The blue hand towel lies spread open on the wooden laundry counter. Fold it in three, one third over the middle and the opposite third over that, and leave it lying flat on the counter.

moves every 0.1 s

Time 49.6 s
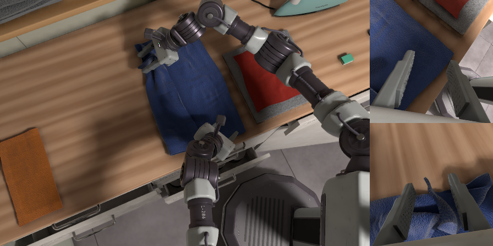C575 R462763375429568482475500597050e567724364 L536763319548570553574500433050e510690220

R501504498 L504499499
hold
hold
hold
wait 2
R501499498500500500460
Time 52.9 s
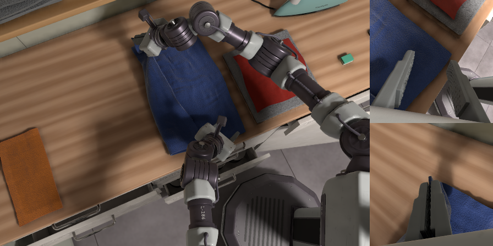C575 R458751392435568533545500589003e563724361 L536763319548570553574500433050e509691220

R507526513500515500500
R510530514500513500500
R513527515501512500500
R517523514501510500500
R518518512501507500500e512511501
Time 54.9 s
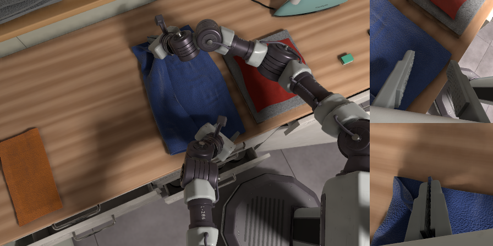C575 R469770404446568549567499574003e571733361 L536763319548570553574500433050e509691220

R497485496500501501500
R493476493
R489469490
R485466486
R482468484500501500500
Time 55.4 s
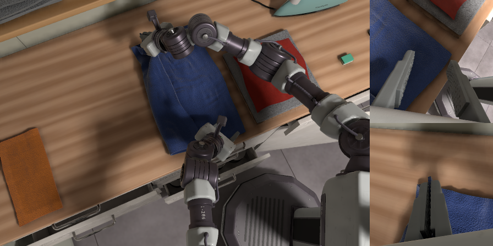C575 R463756399446568550568500574003e564729360 L536763319548570553574500433050e509691220

R479472482500502500500
R476478480500503500500
R474485479
R473492480500502500500
R478499484500502500500
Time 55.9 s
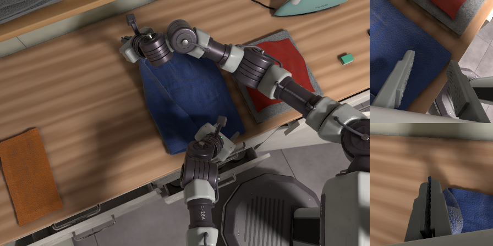C575 R449749390448569551570500571003e550722352 L536763319548570553574500433050e509691220

R485506488500503501500
R493507494
R498504497
hold
hold
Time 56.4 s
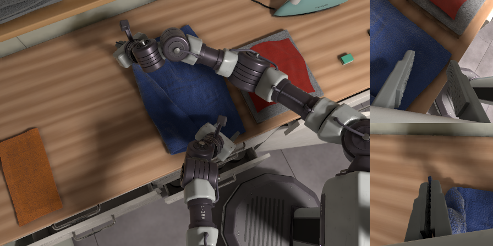C575 R445751389449568552572501570003e547722349 L537763319548570553574500433050e509691220

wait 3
R502499498
R502499497
hold
R501498498
hold
R501497499
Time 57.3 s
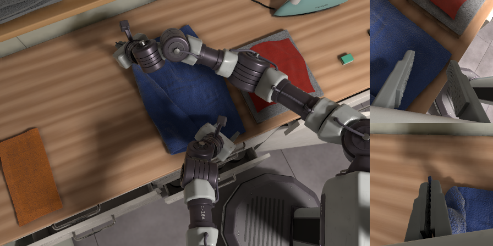C575 R445751388449568552572501570003e547722349 L536763319548570553574500433050e509691220

R502488499
R503479500500502501500
R506475504498506504500
R510479508495510508500
R515488511494513510500
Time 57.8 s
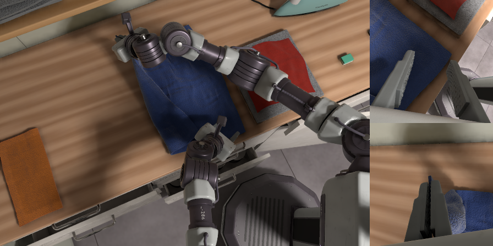C575 R447743390449567554576507564003e547720350 L536763319548570553574500433050e509691220

R519498512493515510500
R520503512493515510500
R520505511493516511500
R519507510494515511500
R518509509494515511500
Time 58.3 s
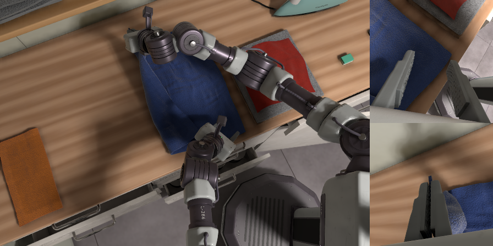C575 R456745397451564560587529540003e554728353 L536763319548570553574500433050e509691220

R517511509494515511500e514517502
R516512509493515512500
R515513508494514512500
R515514508494514512500
R514516507494514512500
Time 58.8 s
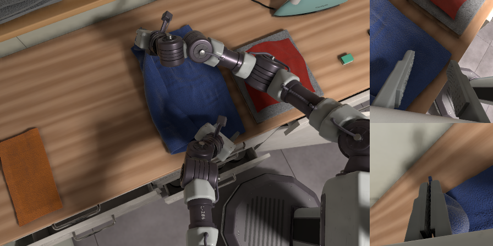C575 R464752402454561565585551512003e562737354 L536763319548570553574500433050e509691220

R513517507494513513500
R513519506495513512500
R512520506495512511500
R509518503496509509500
R506514502497507506500
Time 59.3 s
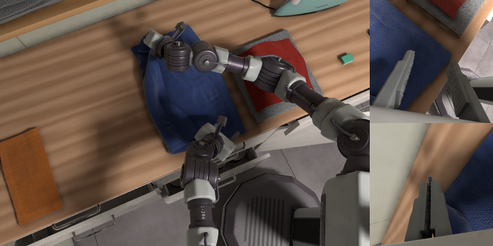C575 R470762405457558569573567490003e569742355 L537763319548570553574500433050e509691220

R504507500499504503500
R502502499
hold
hold
hold
R502499500499500501500
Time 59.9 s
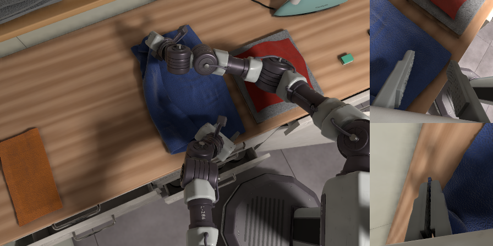C575 R470765406458557570571569487003e570742355 L536763319548570553574500433050e509691220

R508499503498502502500
R514500507498503504500
R519501511497504506500
R521502513496505506500
R518502510497504505500
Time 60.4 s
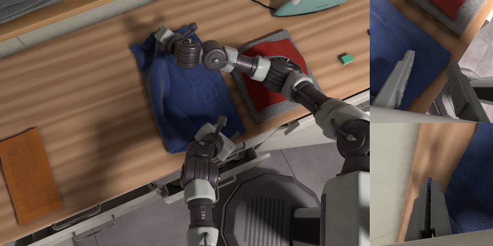C575 R478766411457557570564574479003e576745356 L537763319548570553574500433050e509691220

R512502506498503503500
R506501502
hold
R501499499
hold
hold
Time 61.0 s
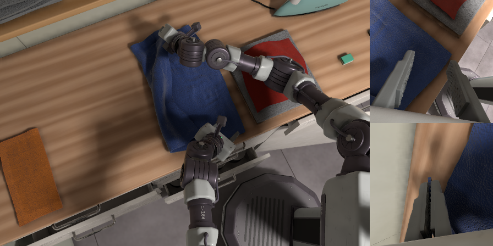C575 R480767412457558570563574477003e579746356 L536763319548570553574500433050e509691220

hold
R503495501500500500540
R506492504500500500540
R510488508500500501540
R513484511499501501540
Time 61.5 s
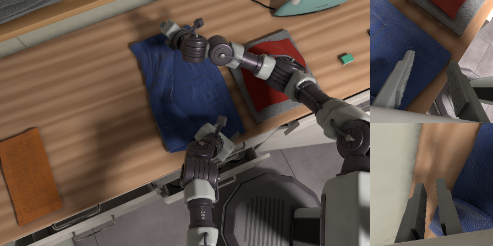C575 R483764415457557570562575477021e580746357 L536763319548570553574500433050e509691220

R512475509494502501533
R510468505488503501500
R511468502484503501500
R513472500482504501500
R516478499481505502500
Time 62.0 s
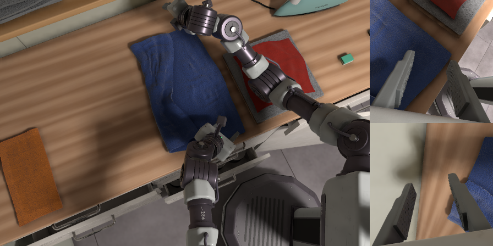C575 R489749418459572556558568456050e567746350 L536763319548570553574500433050e509691220

R518485498481505502500
R520492497481505502500
R520496496481504501500
R520501495482504501500
R519504495482504501500
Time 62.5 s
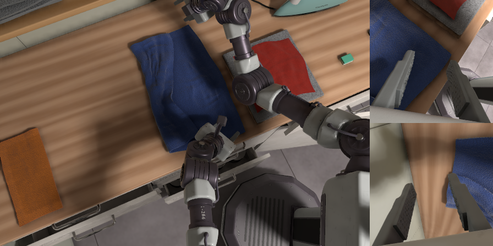C575 R499748416459585532551551431050e553739345 L537763319548570553574500433050e509691220

R519509494482505501500
R519511494482505501500
R519513494481505502500
R518513494481504502500
R516514494481504502500
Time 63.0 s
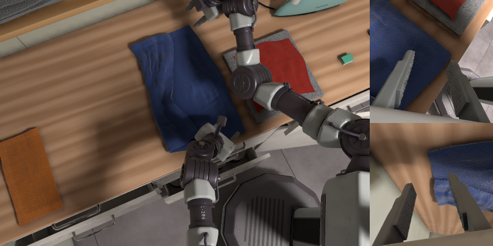C575 R507755414456590506544526414050e551734346 L536763319548570553574500433050e509691220

R513514495481505501500
R509512495483504501500
R507508496485504501500
R505505496488503501500
R503503497491502501500
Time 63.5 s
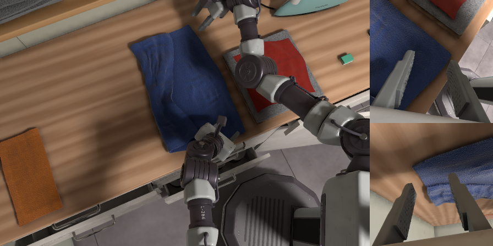C575 R511761412454587484537502407050e554730352 L536763319548570553574500433050e509691220

hold
R501499499499501500500
hold
R501499498500500500500
L499499499
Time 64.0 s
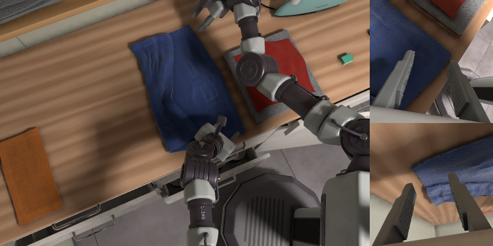C575 R511761412453586482536500407050e555729353 L536763319548570553574500433050e509691220

R495497496 L491497499
R488495493500501500500 L481495498500498500500
R480494488500502500500 L468494496500496500500
R476495486500502500500 L460495495500495500500
R473498484500502500500 L455497496500495500500
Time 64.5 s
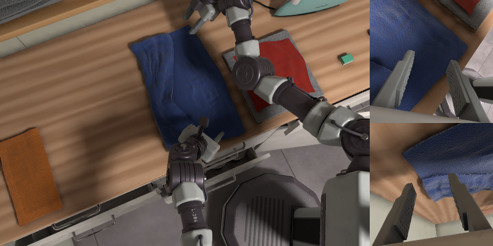C575 R501759408453587483534500406050e551728350 L521761319546570555577500437050e509690219

R474501485500503500500 L456499497500495501500
R475503486 L459502497500495501500
R478505488500502501500 L464504497500496501500
R483505490 L472506497500497500500
R489504492501501500500 L481504498500498500500
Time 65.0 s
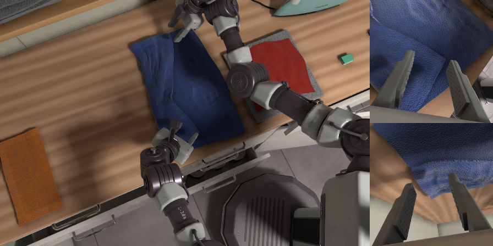C575 R489762403452586484531500405050e548730346 L502763318542570558581500442050e510692223

R495501495 L491502498
hold
hold
hold
hold
hold
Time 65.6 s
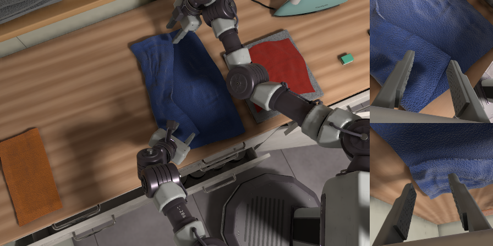C575 R488763402452587485531500405050e547730345 L501764318541570558582500442050e511693224

R499504498 L502504501500499500500
R495512496 L505511506499499501500
R492519494499501500500 L507517509499499501500
R491519494 L508517511
R493517495 L508515509
